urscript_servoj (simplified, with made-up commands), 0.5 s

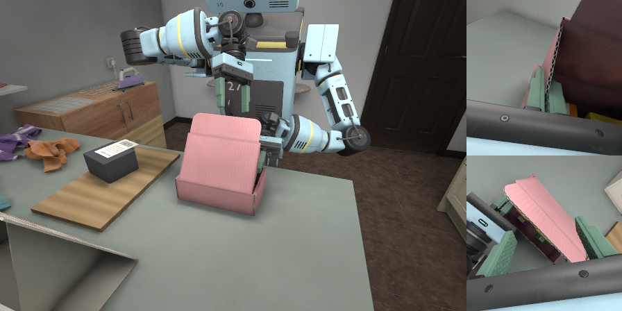R joints 121 13 -80 108 71 -93 33, 475 35 1109, 49 15 -86, 77 -52 36, 80. L joints 55 30 -65 123 -32 -82 76, 525 116 957, 98 4 -19, 6 -100 6, 2. Torso joints 444. Base. Camera 1070 211 1305, -83 -25 -49, -28 96 -1
right: servoj([2.1066, 0.2303, -1.3912, 1.8868, 1.2428, -1.6161, 0.5789])
right: rq_move(70)
left: servoj([0.9660, 0.5218, -1.1407, 2.1546, -0.5540, -1.4302, 1.3197])
left: rq_move(249)
set_torso([0.444])
set_base([0.000, 0.000, 0.0000])

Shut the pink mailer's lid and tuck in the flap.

right: servoj([2.1378, 0.1086, -1.3970, 1.4768, 1.4165, -1.6498, -0.0129])
left: servoj([0.9678, 0.5212, -1.1401, 2.1516, -0.5433, -1.4321, 1.3144])
left: rq_move(244)
set_base([0.000, 0.000, 0.0002])
